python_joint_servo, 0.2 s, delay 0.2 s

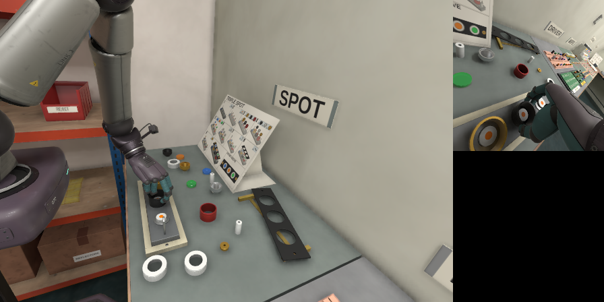R joints 5 44 43 134 89 -65 -17, 366 76 59, 0 0 -100, 61 -79 0, 45, tips 12 16 124, 24 76 125, 6 77 125, -10 43 56, -22 42 51. Torso joints 702. Base. Camera 320 -479 472, 40 81 -43, 91 -40 7
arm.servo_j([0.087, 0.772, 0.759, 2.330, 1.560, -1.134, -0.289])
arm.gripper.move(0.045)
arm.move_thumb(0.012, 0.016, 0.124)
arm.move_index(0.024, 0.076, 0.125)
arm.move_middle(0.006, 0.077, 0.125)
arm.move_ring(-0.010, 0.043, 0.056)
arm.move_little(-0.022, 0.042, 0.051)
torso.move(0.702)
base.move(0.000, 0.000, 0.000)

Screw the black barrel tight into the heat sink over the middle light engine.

arm.servo_j([0.085, 0.769, 0.762, 2.322, 1.588, -1.141, -0.289])
arm.gripper.move(0.058)
arm.move_thumb(0.015, 0.009, 0.124)
arm.move_index(0.024, 0.084, 0.125)
arm.move_middle(0.007, 0.084, 0.125)
arm.move_ring(-0.010, 0.042, 0.058)
arm.move_little(-0.022, 0.041, 0.053)
